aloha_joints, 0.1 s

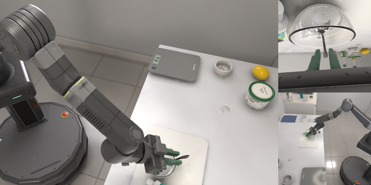R joints -30 70 51 73 34 -96, 687 473 830, 28 78 -57, -94 33 -1, 20. Torso joints 462. Camera 941 205 1611, -55 29 -78, 46 89 0
[-0.517, 1.215, 0.895, 1.278, 0.597, -1.682, 0.18, 0.462]

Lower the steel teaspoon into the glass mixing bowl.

[-0.517, 1.214, 0.895, 1.278, 0.597, -1.682, 0.36, 0.462]
